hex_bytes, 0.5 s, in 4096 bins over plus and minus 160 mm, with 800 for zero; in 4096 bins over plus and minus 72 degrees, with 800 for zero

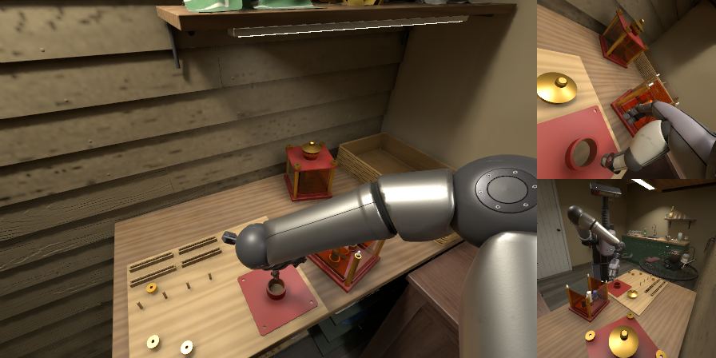R 43 493 316, 1 100 0, 69 -1 72, 61, tips 13 3 104, 20 76 105, 5 77 105, -8 34 56. Base. Camera 595, 0 61 79, 100 0 0

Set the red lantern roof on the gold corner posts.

84F74A98C8048048023EF800800800800800800800800800800800800800800800
